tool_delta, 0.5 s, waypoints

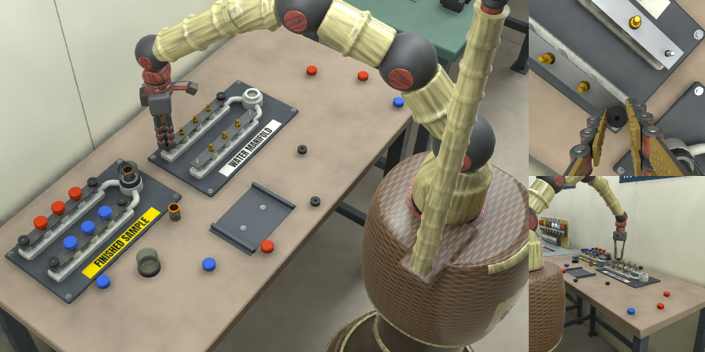R -255 1330 1285, 1 100 0, 10 0 -99, 24. Base. Camera 2297, 0 76 66, 100 0 0

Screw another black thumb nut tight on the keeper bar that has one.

R500500506500499511476 B500500500
